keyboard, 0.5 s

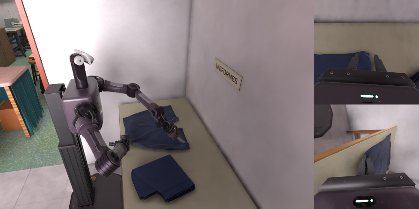R -232 1000 1133, 0 58 81, -11 -81 58, 4. L 171 949 1096, 73 68 -4, -1 -5 -100, 44. Base. Camera 1033, -1 52 86, 100 1 0

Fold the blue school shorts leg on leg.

R> z2 L> d5 f15 s2 i1 q1
